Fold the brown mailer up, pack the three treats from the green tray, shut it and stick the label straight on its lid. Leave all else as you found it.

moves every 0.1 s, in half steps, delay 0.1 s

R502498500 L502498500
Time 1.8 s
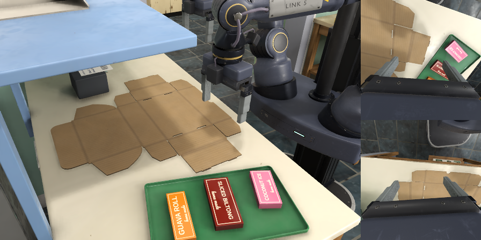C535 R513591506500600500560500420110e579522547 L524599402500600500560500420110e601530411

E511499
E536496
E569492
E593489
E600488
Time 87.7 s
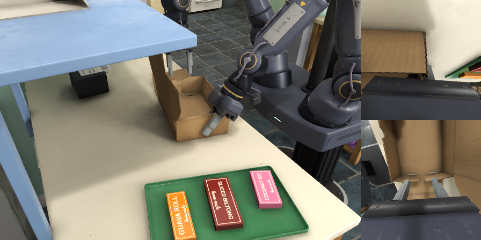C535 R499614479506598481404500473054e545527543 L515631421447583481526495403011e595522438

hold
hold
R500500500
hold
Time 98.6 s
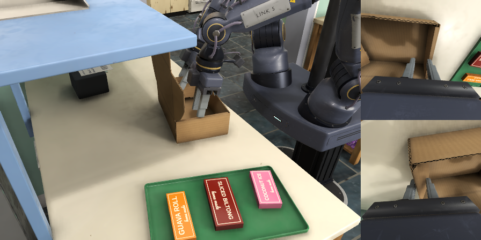C535 R497624475452585480526492404025e560520533 L511617425483598493527498404029e592527424

R500534504510500515500
R502534505 L502514501
R498528508503500499500
R497524510507500499500
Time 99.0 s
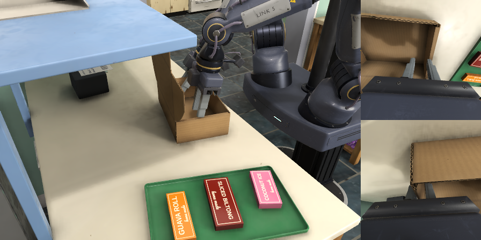C535 R497628476444581484527500404017e566521520 L511617425483598493527498404029e591527424

R498520508511502501500
R498520508512502502492
R498518508508500502484
R499516506504500502500
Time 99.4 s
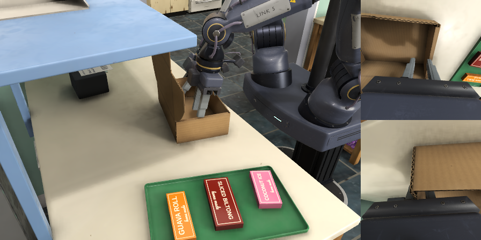C535 R497630476444582490527506404016e566522517 L511617425483598493527498404029e591527424

R498514504
hold
hold
hold
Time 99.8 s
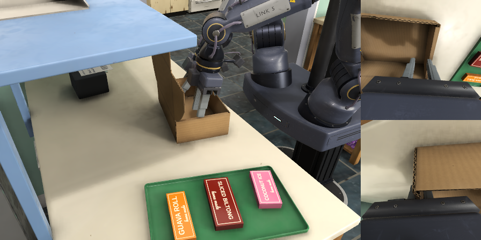C535 R497631477446583488527503404009e564522519 L511617426483598493527498404029e591527424

hold
hold
R497518501508500506508
R497522501
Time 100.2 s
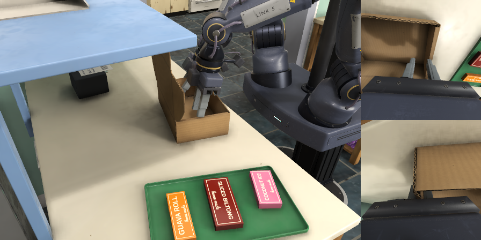C535 R497631477446583487527503404009e564522519 L511617426483598493527498404029e591527424

R497524501
hold
R497520501503500506508
hold
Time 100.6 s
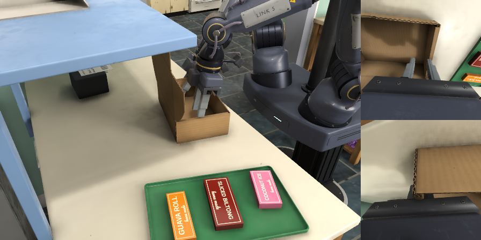C535 R497631477446583489527505404011e564522518 L511617426483598493527498404029e591527424

hold
hold
hold
R497516501503502508517
hold
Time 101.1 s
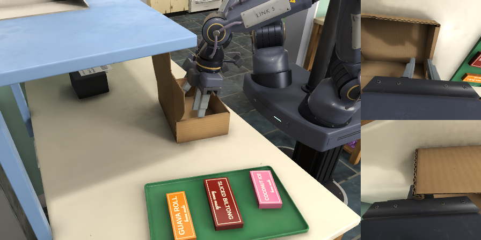C535 R497632477446583489527505404011e564522518 L511617426483598493527498404029e591527424

R496516500503502508500
hold
R495502497501502503500
R495480497499504488500
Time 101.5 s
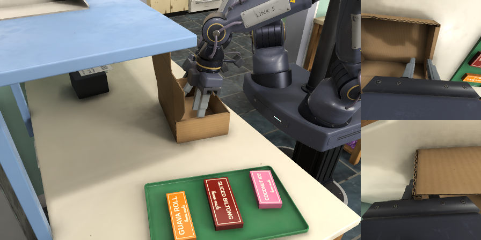C535 R498632477447584490527506404028e563522518 L511617425483598493527498404029e591527424

R493454496497504476500
R494426499501502464500
R497404501508500455500
R506414489510498455500
